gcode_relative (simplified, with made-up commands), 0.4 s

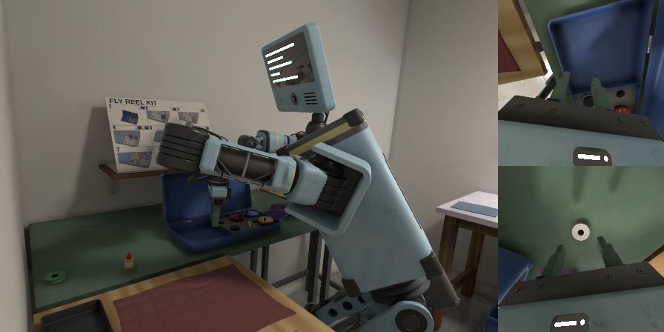R 501 -307 86, -1 -1 -100, 25 -97 1, 60. L 419 147 80, 5 4 -100, 57 -82 0, 41. Base. Camera -18 959 432, 36 -91 -18, -92 -38 5

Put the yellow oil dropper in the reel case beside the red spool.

T2 G91 G1 X39.4 Y79.3 Z11.5 A2.3 B-3.1 C-0.1 S40.5
